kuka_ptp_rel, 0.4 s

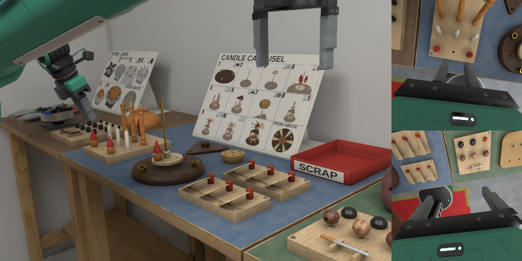R joints 141 71 -124 104 -72 100 -150, 498 -456 304, 0 0 -100, 0 -100 0, 110. L joints 105 61 -109 139 -112 76 -98, 461 237 133, 38 -1 -93, 0 -100 1, 34. Torso joints 657. Base. Camera -12 -865 362, 59 77 -24, 78 -62 -6

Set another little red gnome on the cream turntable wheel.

R: PTP_REL {A1 -0.11, A2 -0.10, A3 -0.03, A4 -0.13, A5 0.01, A6 -0.08, A7 -0.07}
L: PTP_REL {A1 -6.15, A2 7.95, A3 -3.46, A4 -5.05, A5 -6.96, A6 -7.17, A7 -10.05}
